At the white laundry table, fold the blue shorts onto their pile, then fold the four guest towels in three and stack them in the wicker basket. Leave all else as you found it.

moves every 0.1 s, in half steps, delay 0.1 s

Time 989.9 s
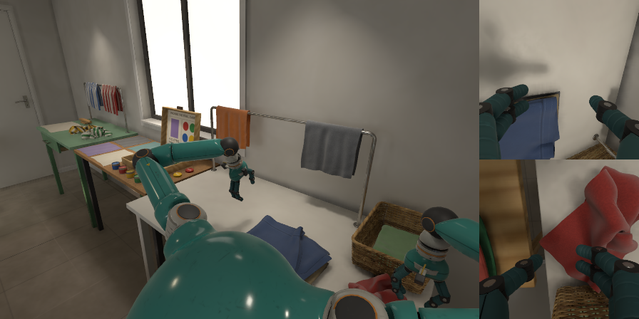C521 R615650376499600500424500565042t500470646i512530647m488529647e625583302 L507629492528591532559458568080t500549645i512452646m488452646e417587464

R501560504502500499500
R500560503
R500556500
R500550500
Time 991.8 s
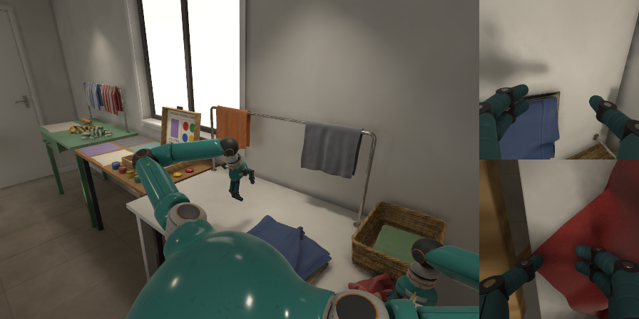C521 R615671377500600501424499565037t500473645i512527646m488527646e627588306 L506629492528591532559458568080t500549645i512452646m488452646e417587464

Rt500519493i500483495m500483495
Rt500507499i500491499m500491499
R500502500t500499503i500498501m500498501
R500504500t500496504i500501502m500501502
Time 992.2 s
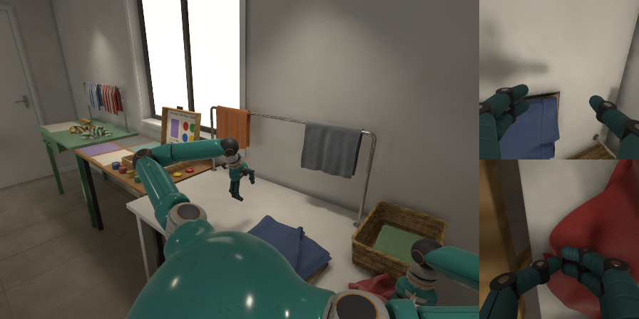C521 R615671377500600500424500565000t500495638i512510642m488509642e628588307 L507629492528591532559458568080t500549645i512452646m488452646e417587464

R500506500t500495504i500502502m500502502
Rt500495503m500503502
Rt500495503i500503503m500504503
R502506499t500494503i500504503
Rt500494503i500505503m500505503
Rt500491503i500507502m500507502
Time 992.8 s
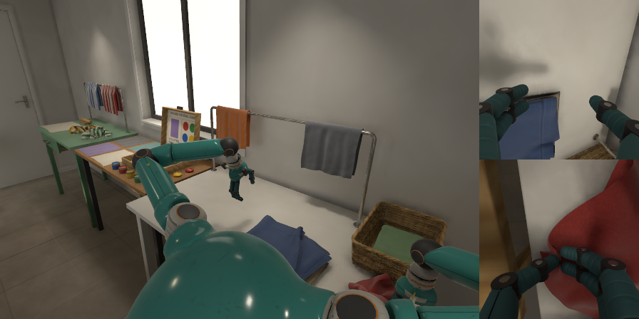C521 R615671377500600500424500565002t500491642i512510644m488509644e628588307 L506629492528591532559458568080t500549645i512452646m488452646e418587464

R502506499t500489503i500510502m500510502
Rt500488502i500511502m500511502
R500506500t500488502i500511502m500511502
Rt500489502i500510502m500510502
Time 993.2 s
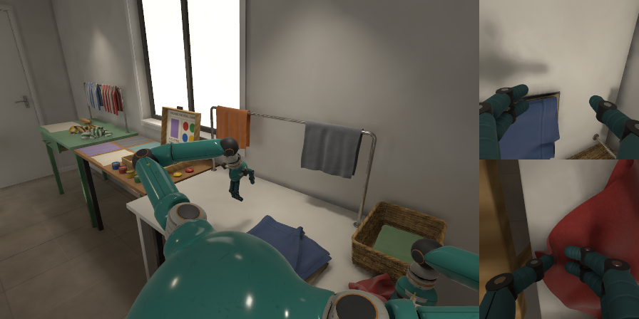C521 R615671377501600500424500565015t500483644i512516645m488516645e628588307 L506629492528591532559458568080t500549645i512452646m488452646e417587464

R500506500t500491502i500509502m500509502
Rt500493502i500507502m500508502
R499506498t500502500i500500501m500499500
Rt500516495i500488497m500488497
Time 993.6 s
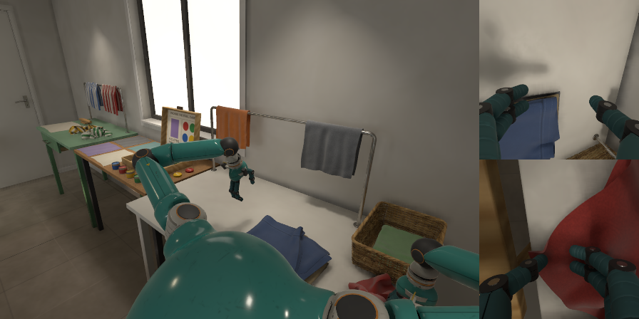C521 R615671377501600500424500565028t500476645i512522646m488522646e628588307 L506629492528591532559458568080t500549645i512452646m488452646e417587464

R500506497t500528487i500479492m500478492
Rt500530484i500476490m500476490
Rt500521489i500481493m500481492
Rt500509497i500488496m500490497
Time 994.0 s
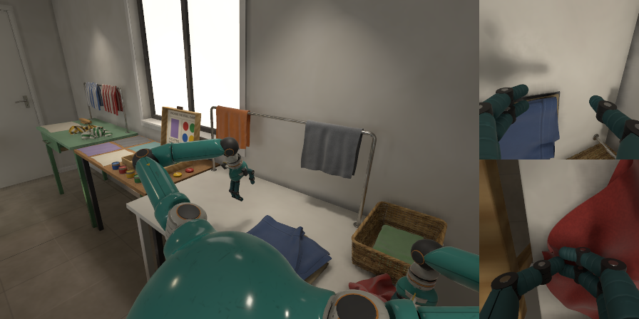C521 R615671376500600500424500565000t500498636i512506641m488505640e628588307 L507629492528591532559458568080t500549645i512452646m488452646e417587464

R501502502t500505500i500494499m500494499
R501504502t500501501i500497500m500497500
R500506500t500498503i500500502m500500502
Rt500496503i500502502m500502502
Rt500494504i500503502m500503502
Rt500494504i500504502m500503502
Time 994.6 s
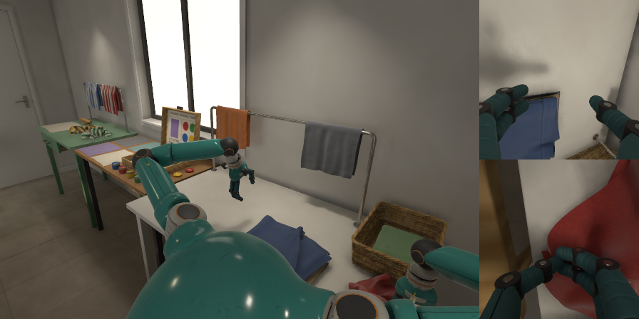C521 R615671377500600500424500565000t500497640i512504643m488504643e628588307 L506629492528591532559458568080t500549645i512452646m488452646e417587464

Rt500494504m500503502
Rt500492504i500506503m500505503
Rt500493504i500505503
R500506500t500498502i500501501m500501501
Rt500503500i500498500m500498500
R502506499t500502500
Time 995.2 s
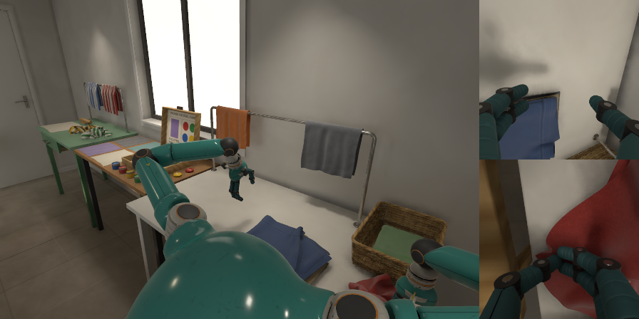C521 R615671377501600500424500565000t500495642i512506644m488506644e628588307 L506629492528591532559458568080t500549645i512452646m488452646e417587464

Rt500510496i500492497m500492497
Rt500519489i500484492m500484492
Rt500522485i500481490m500481490
R500504500t500521486m500481490
Ri500484491
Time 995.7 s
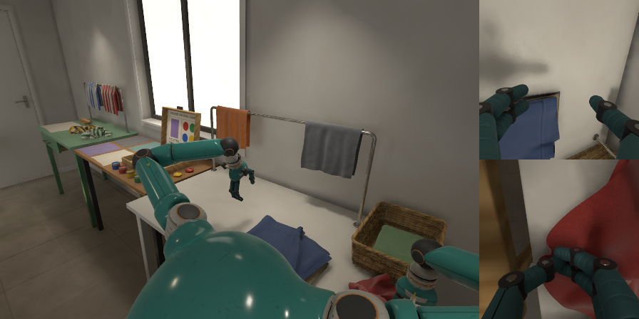C521 R615671377500600500424500565000t500499641i512501643m488503644e628588307 L507629492528591532559458568080t500549645i512452646m488452646e417587464

hold
hold
R499490498
R497474500
R495462504m500482490
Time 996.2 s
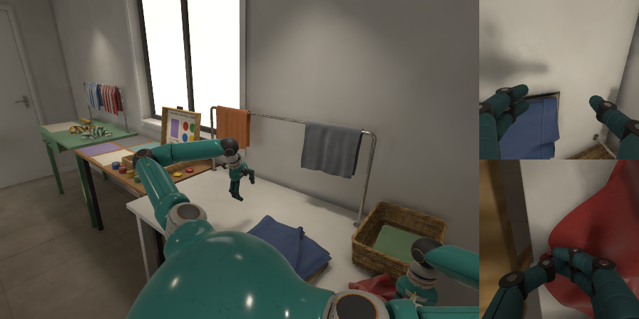C521 R615670376500600500424500565000t500500640i512500642m488502644e627588307 L507629492528591532559458568080t500549645i512452646m488452646e417587464

R494454505498500501500
R491450505
R492446507
R491446508
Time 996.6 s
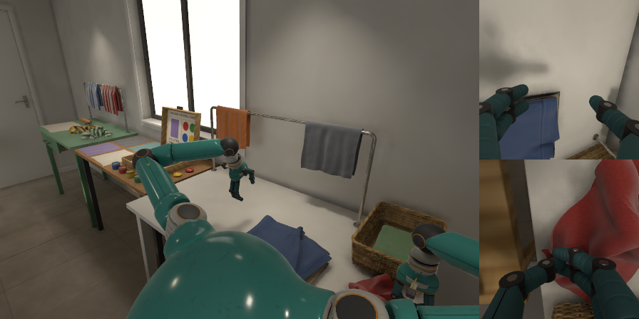C521 R614659378500600500424500565000t500500640i512500642m488502644e627585306 L507629492528591532559458568080t500549645i512452646m488452646e417587464

R488448510
R486450512
R488454510
R488460510e497482508
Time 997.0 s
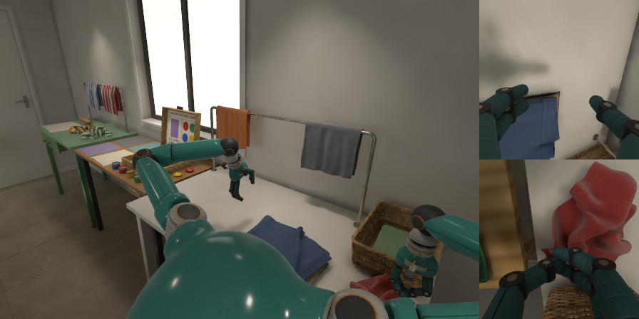C521 R611648380500600500424500565000t500500640i512500642m488502644e626583306 L507629492528591532559458568080t500549645i512452646m488452646e417587464

R489470509e497484508
R494484505
R498494501
hold
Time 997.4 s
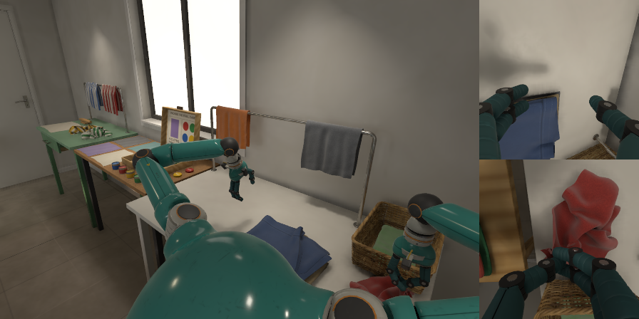C521 R609642381500600499424500565000t500500640i512500642m488502644e625580308 L507629492528591532559458568080t500549645i512452646m488452646e418587465

hold
R500498500
R497486503503496497500
R494474505506492495500
R491466508505490493500
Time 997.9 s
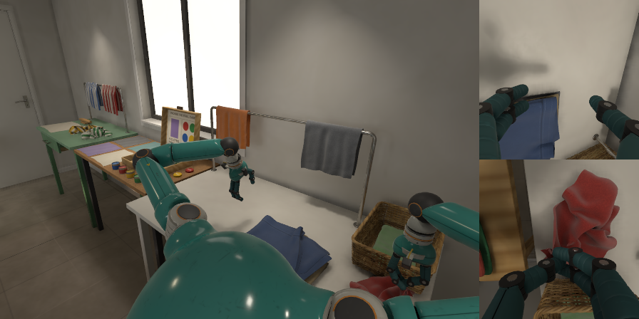C521 R609641381501600500424500564000t500500640i512500642m488502644e625580308 L507629492528591532559458568080t500549645i512452646m488452646e418587464

R491460508506488492500
R489458509506488492500
R490456506506488492500
R489454509508486491500
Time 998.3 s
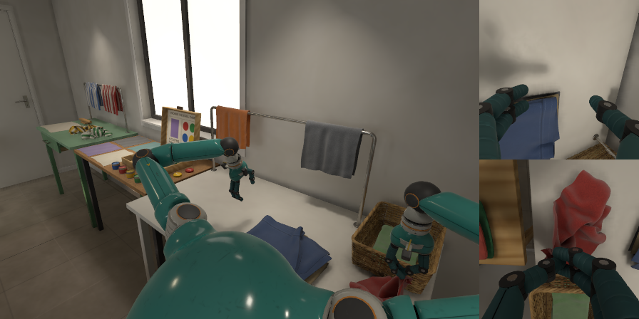C521 R608632383506600505419502558000t500500640i512500642m488501644e624577308 L507629492528591532559458568080t500549645i512452646m488452646e418587464

R489450509508486491500
R488448510508486488500
R491446511508484488500e491478502
R491444511508484488500t500519487i500485492e491478502
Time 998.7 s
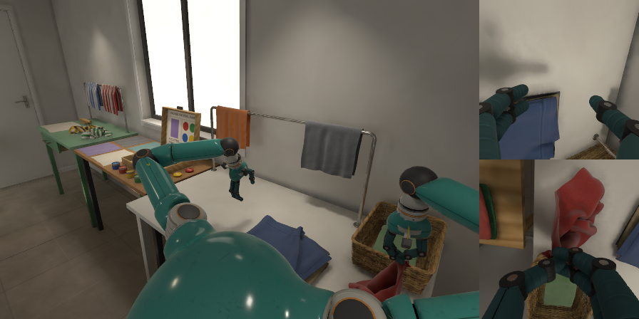C521 R605622385513598512413505549000t500501640i512500642m488501643e623575308 L507629492528591532559458568080t500549645i512452646m488452646e418587464

R489444512509484489500t500519487i500485492m500483490e497490505
R491444511509482489500
R494454508508486491500
R495476504505494493500t500519487m500482490
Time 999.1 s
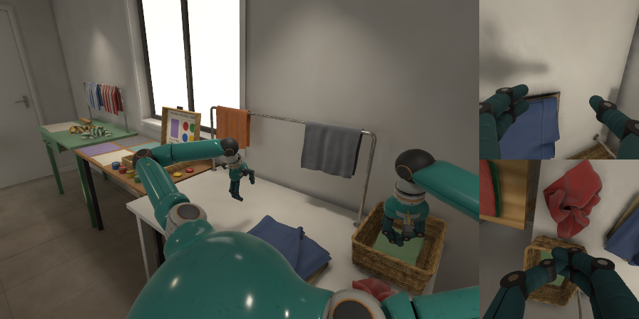C521 R603609388519596521408510538000t500501640i512499642m488501643e622571309 L507629492527591532559458568080t500549645i512452646m488452646e418587464

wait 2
R500500500t500516490i500488494m500485492
Rt500511493i500492496m500490495
Rt500508495i500495498m500493497
R497506497497504503500t500502498i500499500m500498499
